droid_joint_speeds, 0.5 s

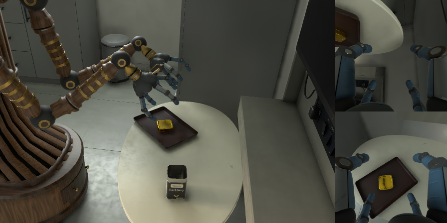R joints -49 20 18 109 -19 -87 149, 711 93 621, 66 12 -74, -39 -79 -48, 164, tips 0 -92 179, 91 0 179, 0 92 179, -92 1 179. L joints 12 8 11 113 32 -76 -80, 747 360 597, 79 -23 -57, -19 79 -58, 146, tips 0 83 179, 82 0 179, 0 -83 179, -83 0 179. Torso joints 44. Camera 871 -1165 1425, -9 82 -56, 99 13 3

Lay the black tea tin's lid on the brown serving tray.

[-0.02, -0.07, -0.01, 0.09, -0.02, 0.04, 0.01, 0.16, 0.000, 0.000, 0.000, 0.000, 0.000, 0.000, 0.000, 0.000, 0.000, 0.000, 0.000, 0.000, 0.00, 0.00, 0.00, 0.00, 0.00, 0.00, 0.00, 0.25, 0.000, 0.000, 0.000, 0.000, 0.000, 0.000, 0.000, 0.000, 0.000, 0.000, 0.000, 0.000, 0.000]
